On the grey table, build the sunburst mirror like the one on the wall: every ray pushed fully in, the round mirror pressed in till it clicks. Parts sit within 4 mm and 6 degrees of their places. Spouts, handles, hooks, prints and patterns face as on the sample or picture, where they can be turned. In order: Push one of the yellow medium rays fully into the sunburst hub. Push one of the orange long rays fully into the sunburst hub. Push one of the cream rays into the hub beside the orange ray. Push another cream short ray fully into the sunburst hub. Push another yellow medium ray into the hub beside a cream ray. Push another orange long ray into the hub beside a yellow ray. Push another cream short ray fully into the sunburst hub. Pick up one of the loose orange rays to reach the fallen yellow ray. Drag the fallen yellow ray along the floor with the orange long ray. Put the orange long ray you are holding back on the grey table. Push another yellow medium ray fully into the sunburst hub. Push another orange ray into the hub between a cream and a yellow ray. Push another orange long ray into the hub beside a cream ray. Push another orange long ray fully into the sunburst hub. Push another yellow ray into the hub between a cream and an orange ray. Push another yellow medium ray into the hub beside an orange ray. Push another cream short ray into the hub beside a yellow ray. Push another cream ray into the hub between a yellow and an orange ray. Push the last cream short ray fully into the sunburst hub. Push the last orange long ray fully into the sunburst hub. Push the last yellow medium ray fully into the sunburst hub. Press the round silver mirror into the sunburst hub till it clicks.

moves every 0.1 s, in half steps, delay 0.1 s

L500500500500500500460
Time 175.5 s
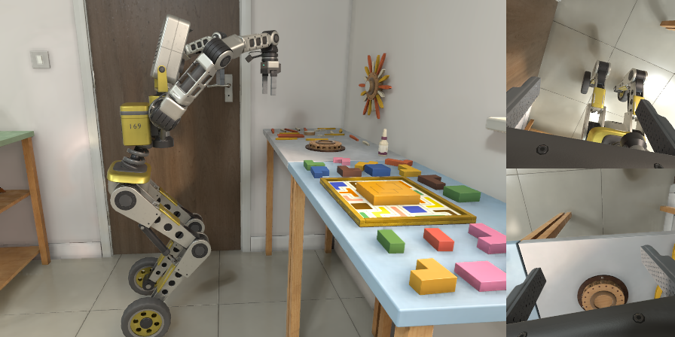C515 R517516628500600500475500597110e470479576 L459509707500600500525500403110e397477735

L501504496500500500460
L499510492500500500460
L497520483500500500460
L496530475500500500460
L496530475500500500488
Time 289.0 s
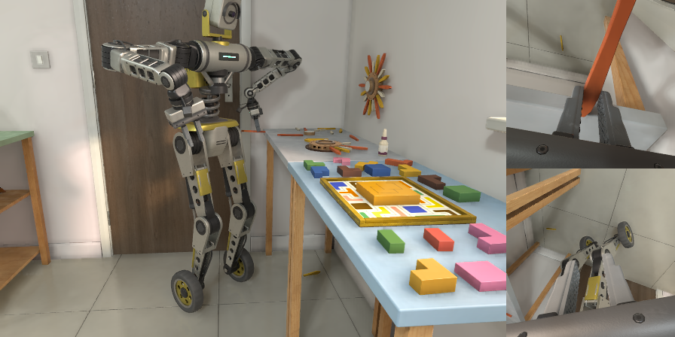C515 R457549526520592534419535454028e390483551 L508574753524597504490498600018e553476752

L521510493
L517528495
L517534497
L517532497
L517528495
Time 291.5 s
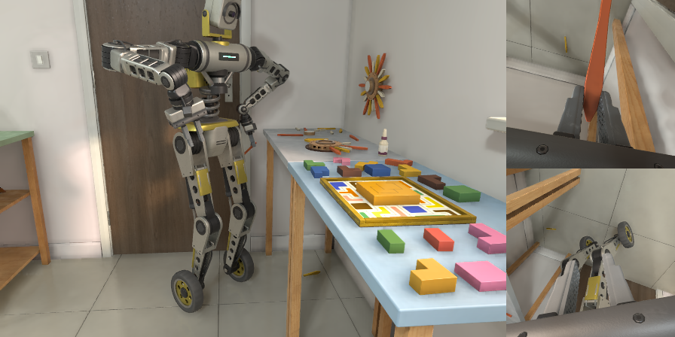C515 R457549526520592534419535454028e390483551 L501595748530595502487502599017e537495761

L492570428488468498500
L493560432490470500500e454554498
L496540449492478501500
L498520473496488501500
hold
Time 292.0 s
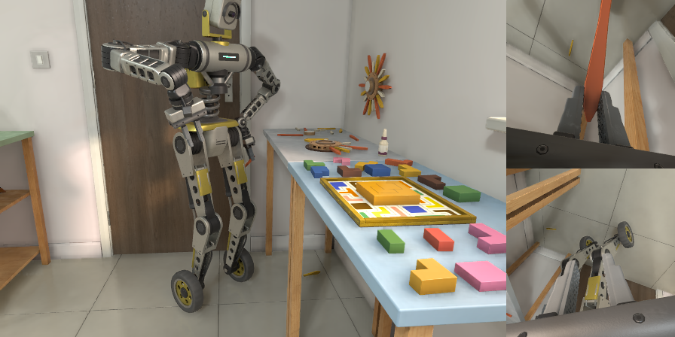C515 R457549526520592534419535454028e390483551 L499612730531595501461512591017e525510761

hold
hold
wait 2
R500508500e500508500 L500508500e498508500
R500524500e500524500 L500524500e498524500
R500542500e500538500 L500540500e496540499
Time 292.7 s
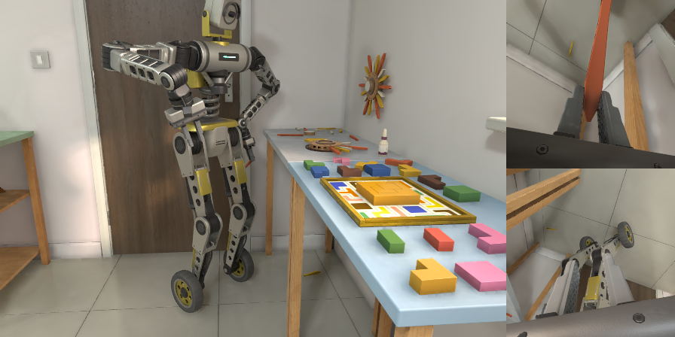C515 R457549526520592534419535454028e390484551 L499613730530595501460512591017e525511761

R500550500e502544500 L500548500e496546499
R500548500e502542500 L500548500e496546499
R500542500e500540500 L500544500e498544500
R500532500e498540502 L500532500e504538501
R500516500e498528502 L500516500e506522501
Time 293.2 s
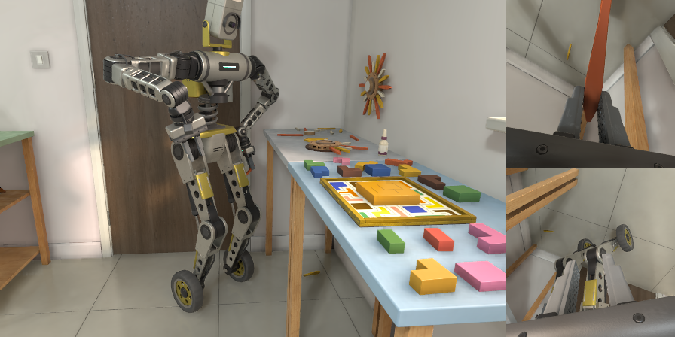C515 R457562526520592534419535454028e390495551 L499626730530595501460512591017e524523761

hold
R500500500
hold
hold
hold
